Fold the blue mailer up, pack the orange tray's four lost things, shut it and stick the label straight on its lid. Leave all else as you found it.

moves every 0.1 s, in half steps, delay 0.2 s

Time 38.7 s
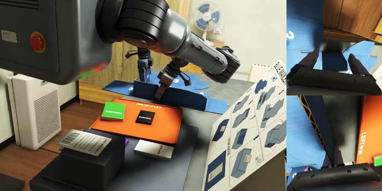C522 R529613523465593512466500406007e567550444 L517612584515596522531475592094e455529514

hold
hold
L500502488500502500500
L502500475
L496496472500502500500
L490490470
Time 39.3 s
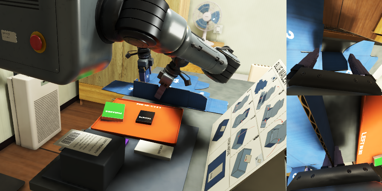C522 R529613523465593512466500406007e568550444 L517612583515596522531474592094e454528514

L486478465494502501500
L487470461491502504500
L485464455484502507500
L481462451476502508500
L481466448473502509500
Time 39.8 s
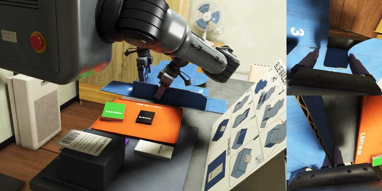C522 R529613522464593511468499405007e567549444 L515607576515597521532476592094e444518524

R499508506503504499500 L478476444475502510500
L477486443478502509500
L476494445483502508500
L475504446490500505500
L477512450e463488524
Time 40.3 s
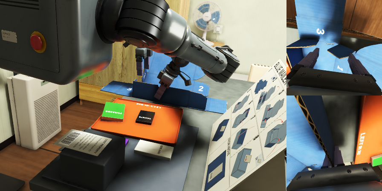C522 R529613522464593511469499405008e567549444 L511597565509600502535495594094e444511525

L480516457e469496519
L485518464
L487518475
L491516485
hold
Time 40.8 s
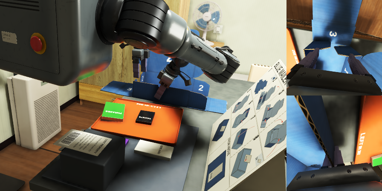C522 R529613522464593511469499405008e567550444 L507597553507600500535498594094e435509530

hold
hold
R500500500500500500500
hold
hold
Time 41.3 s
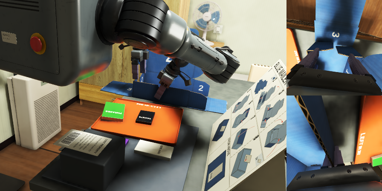C522 R529613522464593511469499405007e567550444 L506598552507600499535498594094e434509531

hold
R499500502500502500511
hold
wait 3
R498500499500500500500
hold
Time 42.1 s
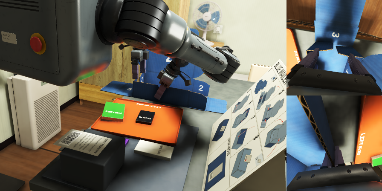C522 R529613522464593511469499405017e568550444 L506598552507600499535498594094e434510531

hold
R502494501
R506480501501502498500e512480496 L499512494496496502500
R517460496e524458492 L499514490496494502500
R532438487500500500500e533440485 L500516488497494501500
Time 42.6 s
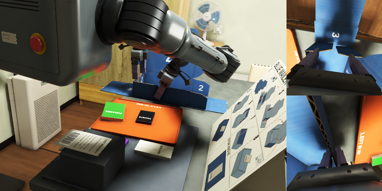C522 R529612522464593511468499405019e568549444 L506598552507600499535498594094e434510531

R548430480500498500500e537430478 L500516488
R565442472500498500500e539426468
R578462466503500499500e540432452
R584482461507502497500e538444439
R584500456510504495500e536454428
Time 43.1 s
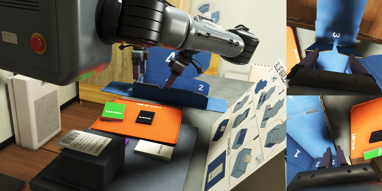C522 R541597518465593513468501405018e577533439 L507598551507600499532499595094e434510531

R585506454511506493500e529460419
R585508454511506493500e523478425
R585508454511506493500e516494422
R580508458511506493500
R563506467510504495500
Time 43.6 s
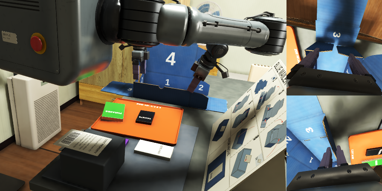C522 R565597507471593523465512407018e586522420 L507598551507600498532499595094e434510531

R540506478507502497500
R517504487
hold
hold
hold
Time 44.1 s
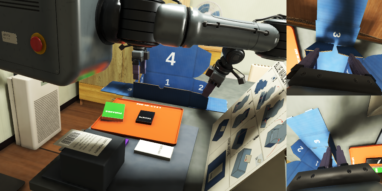C522 R578598501474592530463519409018e588522407 L507598550507600498532500595094e434510531

hold
R498502496
R496502495
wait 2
R503518499500498500482
R508534503500496500500
R512538519500496500500
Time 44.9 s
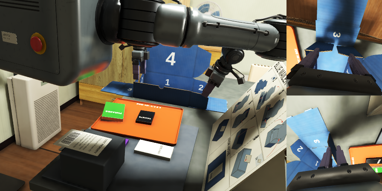C522 R577598501474592530463519409018e588522407 L507598550507600498532500595094e434510531

R516530538
R510524551497500498500
R495522556
R474520560495500497500
R455516557
